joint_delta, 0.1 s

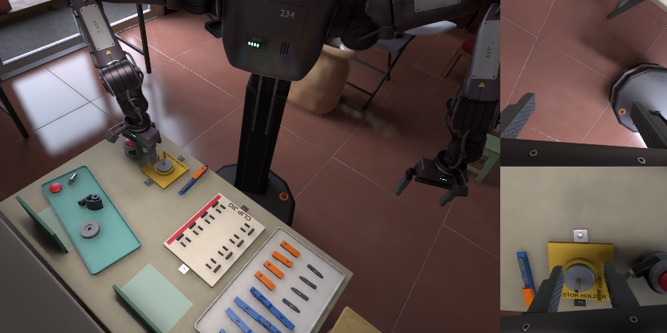R joints 90 73 -113 119 -66 -10 -26, 369 -290 105, 3 6 -100, -34 -94 -7, 46. L joints -5 123 -27 111 -49 21 112, 344 504 201, 0 0 -100, 0 -100 0, 110. Torso joints 796. Base. Camera 973 91 908, -64 -7 -77, -23 97 10

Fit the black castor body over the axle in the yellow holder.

R484524529413541533603506 L499500501499500500500500 B500500500
